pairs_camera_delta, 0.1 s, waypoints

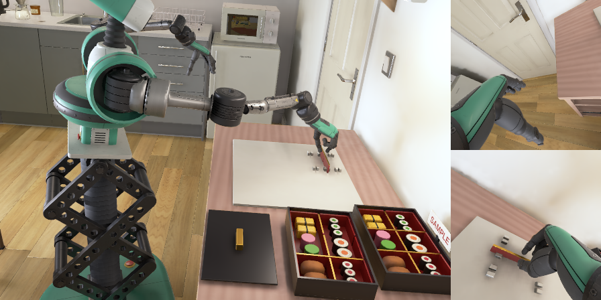R 359 -3 1537, 0 86 51, 99 6 -10, 3, tips 15 34 125, 16 60 126, 6 44 74, -10 40 66, -21 39 59. L -103 -331 1794, -7 90 43, -87 16 -46, 96, tips 15 12 123, 21 -106 124, 4 -106 125, -13 -107 122, -28 -104 102. Base. Camera 689, 7 -90 -43

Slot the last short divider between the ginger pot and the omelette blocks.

R: position x=+0 y=+10 z=+4 rotation rx=+0.0 ry=+0.1 rz=+0.0 grip=+1 thumb thumb_x=+0 thumb_y=+0 thumb_z=+0 index index_x=-1 index_y=+1 index_z=+0 middle middle_x=+0 middle_y=+0 middle_z=+0 ring ring_x=+0 ring_y=+0 ring_z=+0 little little_x=+1 little_y=-1 little_z=-1 | L: position x=+1 y=+0 z=+0 rotation rx=-0.2 ry=+0.2 rz=+0.0 | base forward=+0 left=+0 turn_left=+0.0
